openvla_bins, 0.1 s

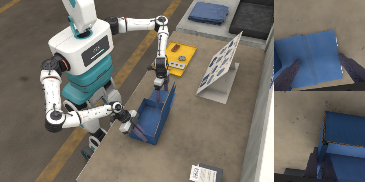R 49 260 1325, 62 68 38, 38 -69 61, 9. L 167 28 1563, 11 73 67, 47 -64 61, 111. Base. Camera 1187, -7 -68 -73

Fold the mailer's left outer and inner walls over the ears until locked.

128 128 128 128 128 128 0 127 127 127 123 134 123 219 128 128 128
